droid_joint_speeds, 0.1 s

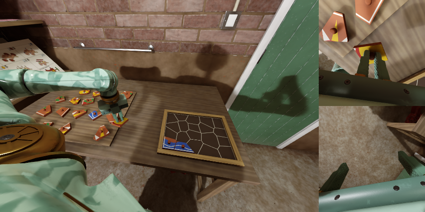R joints 103 79 -75 122 -128 130 -157, 402 -364 1000, 1 1 -100, 42 91 1, 110. L joints 75 99 -71 132 118 -98 -50, 332 416 891, 0 0 -100, 91 -41 0, 12. Torso joints 246. Base. Head 37 42. Camera 173 50 1286, 59 45 -67, 60 -80 0

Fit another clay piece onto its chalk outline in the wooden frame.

[0.00, 0.00, 0.00, 0.00, 0.00, 0.00, 0.00, 0.00, -0.02, -0.64, 0.20, -0.07, 0.11, -0.45, 1.46, 1.00, 0.000, 0.000, 0.000, 0.00, 0.00, 0.00]
